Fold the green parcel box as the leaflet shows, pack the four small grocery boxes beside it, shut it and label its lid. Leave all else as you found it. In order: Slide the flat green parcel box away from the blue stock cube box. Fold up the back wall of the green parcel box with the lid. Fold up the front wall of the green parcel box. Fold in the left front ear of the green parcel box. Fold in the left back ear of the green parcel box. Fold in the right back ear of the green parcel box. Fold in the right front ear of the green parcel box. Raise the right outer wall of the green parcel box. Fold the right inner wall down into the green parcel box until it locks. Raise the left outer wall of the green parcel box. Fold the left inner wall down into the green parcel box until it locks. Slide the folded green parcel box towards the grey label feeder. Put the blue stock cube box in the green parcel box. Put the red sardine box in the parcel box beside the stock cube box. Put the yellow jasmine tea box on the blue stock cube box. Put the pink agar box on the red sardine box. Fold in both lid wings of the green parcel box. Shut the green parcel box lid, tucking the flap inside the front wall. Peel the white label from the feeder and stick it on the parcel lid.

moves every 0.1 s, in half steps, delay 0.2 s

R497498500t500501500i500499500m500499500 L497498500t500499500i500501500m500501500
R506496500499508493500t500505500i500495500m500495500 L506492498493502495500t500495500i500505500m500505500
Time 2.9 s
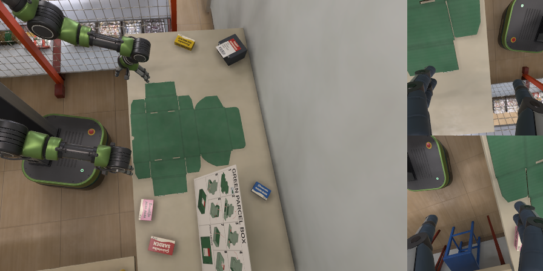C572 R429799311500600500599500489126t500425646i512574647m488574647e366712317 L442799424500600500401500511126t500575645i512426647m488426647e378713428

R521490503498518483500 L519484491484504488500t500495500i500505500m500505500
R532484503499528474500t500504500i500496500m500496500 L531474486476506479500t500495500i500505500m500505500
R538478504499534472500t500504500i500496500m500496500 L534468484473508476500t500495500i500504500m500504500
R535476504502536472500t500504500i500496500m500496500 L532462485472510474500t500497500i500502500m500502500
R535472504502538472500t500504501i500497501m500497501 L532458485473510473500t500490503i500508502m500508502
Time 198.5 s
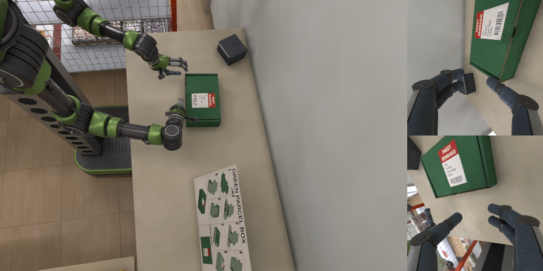C572 R499779369507588547487547413044t500469646i512530647m488530647e408736344 L501780423583556505444583496038t500528646i512473646m488474646e389735462

L494498500
L493498501
hold
hold
hold
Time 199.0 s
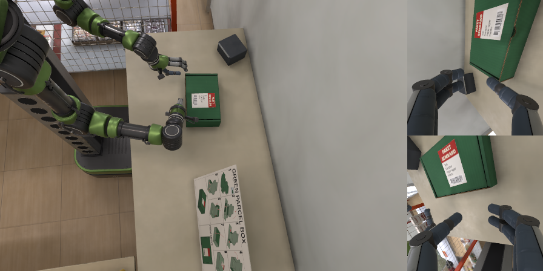C572 R499779369507588547487547413044t500469646i512530647m488530647e408736344 L500780423583556505444583496038t500528646i512473646m488474646e388735462

hold
hold
hold
hold
hold
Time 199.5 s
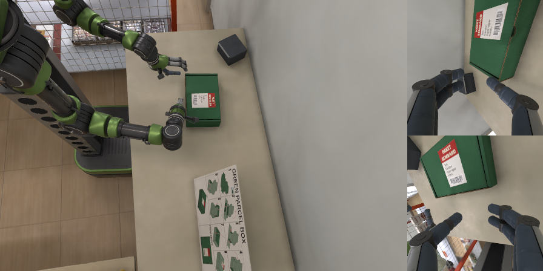C572 R499779369507588547487547413044t500469646i512530647m488530647e408736344 L500780423583556505444583496038t500528646i512473646m488474646e388735462

hold
hold
hold
hold
hold
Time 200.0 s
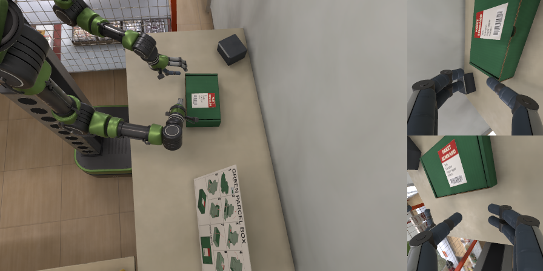C572 R499779369507588547487547413044t500469646i512530647m488530647e408736344 L500780423583556505444583496038t500528646i512473646m488474646e388735462

done
